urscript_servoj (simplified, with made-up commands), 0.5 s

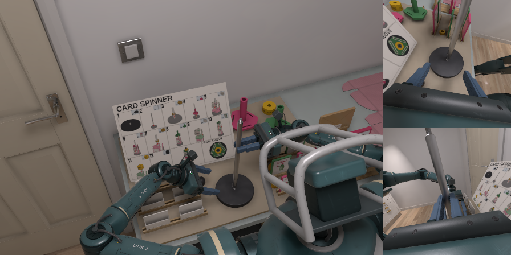R joints 56 42 -61 106 -36 36 -73, 441 16 258, 0 100 1, 100 0 0, 15. L joints 78 58 -92 104 -53 46 -66, 443 111 110, 1 -79 -62, -100 0 -1, 80. Torso joints 360. Base. Camera -299 335 1202, 67 -15 -73, -29 -96 -6
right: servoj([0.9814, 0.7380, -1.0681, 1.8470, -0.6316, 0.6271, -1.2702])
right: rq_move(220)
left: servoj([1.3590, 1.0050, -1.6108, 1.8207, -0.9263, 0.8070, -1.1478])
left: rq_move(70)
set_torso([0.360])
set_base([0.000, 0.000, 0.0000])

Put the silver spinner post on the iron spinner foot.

right: servoj([0.9664, 0.7236, -1.0694, 1.8336, -0.6363, 0.6279, -1.2867])
right: rq_move(255)
